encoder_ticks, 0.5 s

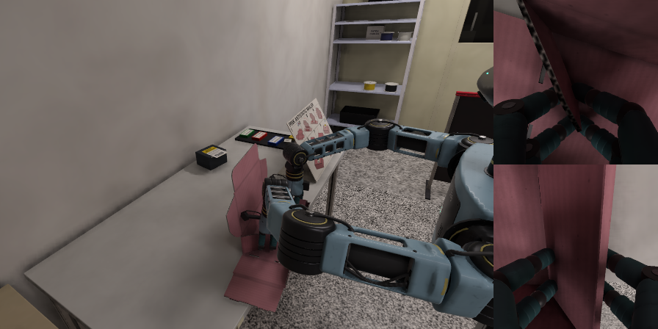R joints 88 23 -95 75 -89 83 -51, 539 -92 863, -1 3 -100, 23 -97 -3, 36, tips 18 -27 130, 19 25 130, -19 25 130, -19 -27 130. L joints 96 22 -111 81 -88 71 -2, 543 95 839, 12 4 -99, 48 -88 2, 0, tips 20 2 128, 19 -11 129, -19 -4 130, -19 5 130. Torso joints 639. Base. Camera 201 662 1501, 51 -72 -48, -83 -56 -5
3046,2309,971,2897,1034,2995,1463,36,18,-27,130,19,25,130,-19,25,130,-19,-27,130,3141,2295,782,2964,1042,2853,2020,0,20,2,128,19,-11,129,-19,-4,130,-19,5,130,639,0,0,2048

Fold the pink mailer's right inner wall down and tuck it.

3036,2306,960,2883,1019,2984,1455,19,18,-14,127,19,5,123,-19,6,124,-19,-6,124,3126,2285,774,2949,1040,2848,2009,0,19,-12,119,19,15,114,-19,25,110,-19,-26,109,637,0,0,2048
